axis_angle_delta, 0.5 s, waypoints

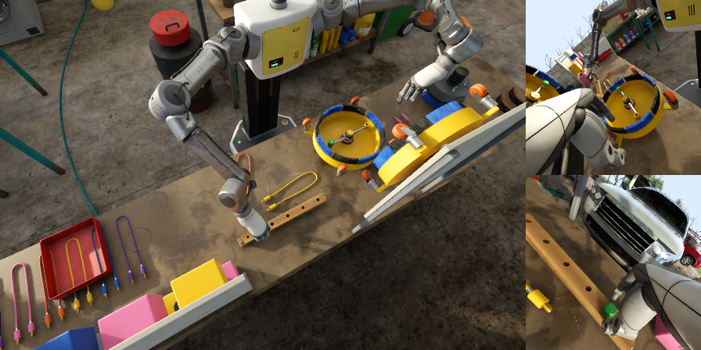R 719 -435 44, 0 0 -100, 96 27 0, 23, tips 14 23 134, 16 78 136, 7 47 80, -11 43 71. L 568 306 245, 3 -4 -100, -2 100 -4, 35, tips 13 -15 133, 17 -86 135, 6 -47 80, -11 -43 71. Base. Camera 942 -540 1024, -39 21 -90, 47 88 0

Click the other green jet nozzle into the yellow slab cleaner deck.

right position: 0.1 0.0 -0.1; gripper: 2.2; thumb: 0.0 0.0 0.0; index: 0.0 0.0 0.0; middle: 0.0 0.0 -0.1; ring: 0.0 0.0 0.0
left position: -1.0 0.9 -0.7; rotation: 0.14 0.95 -0.26 0.6; thumb: 0.0 0.0 0.0; index: 0.0 0.0 0.0; middle: 0.0 0.0 0.0; ring: 0.0 0.0 0.0
base: 0.0 0.0 0.0
